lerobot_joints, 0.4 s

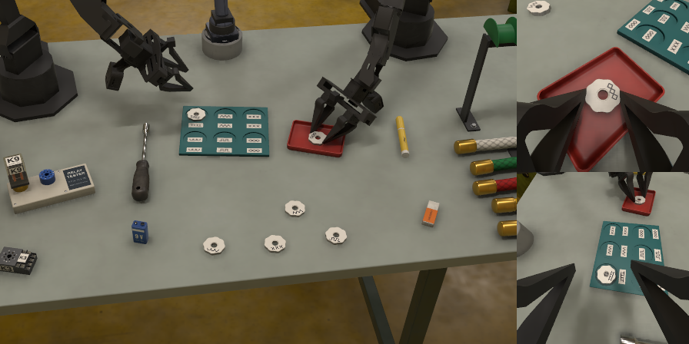R joints 48 -10 137 61 29 94, 236 -144 108, 5 70 -72, 100 -7 0, 66. L joints 38 19 120 84 21 72, 382 123 15, 24 -64 -73, -94 -35 1, 39. Camera 1528 -396 1105, -68 23 -70, 28 96 3
{"right_j1.pos": 48.1, "right_j2.pos": -10.0, "right_j3.pos": 136.9, "right_j4.pos": 60.7, "right_j5.pos": 29.1, "right_j6.pos": 93.7, "right_grip.pos": 99, "left_j1.pos": 38.3, "left_j2.pos": 19.1, "left_j3.pos": 120.4, "left_j4.pos": 84.5, "left_j5.pos": 20.9, "left_j6.pos": 72.3, "left_grip.pos": 59}

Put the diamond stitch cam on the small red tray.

{"right_j1.pos": 48.1, "right_j2.pos": -10.0, "right_j3.pos": 136.9, "right_j4.pos": 60.7, "right_j5.pos": 29.1, "right_j6.pos": 93.7, "right_grip.pos": 99, "left_j1.pos": 38.3, "left_j2.pos": 19.2, "left_j3.pos": 120.3, "left_j4.pos": 84.9, "left_j5.pos": 20.9, "left_j6.pos": 71.8, "left_grip.pos": 82}
